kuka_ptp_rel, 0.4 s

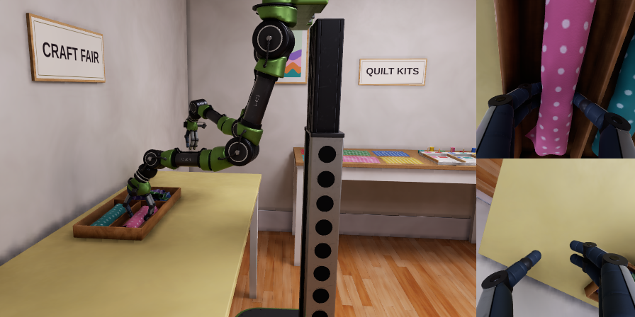R joints 39 18 94 -8 -70 -163, 517 -585 1001, 9 0 -100, -57 82 -5, 44, tips 0 -31 145, 12 30 147, -12 29 147. L joints -15 10 77 -12 -49 -160, 584 108 830, 0 0 -100, 100 0 0, 40, tips 0 32 145, 12 -25 147, -12 -26 147. Torso joints 728. Base. Camera 110 1533 1326, 7 -98 -18, -100 -7 1

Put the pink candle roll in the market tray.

R: GRIP(44.7)
L: GRIP(38.7)
L: SET_thumb({thumb_x 0.0, thumb_y 10.2, thumb_z 2.7})
L: SET_index({index_x 0.0, index_y -14.7, index_z 2.3})
L: SET_middle({middle_x 0.0, middle_y -12.4, middle_z 1.8})
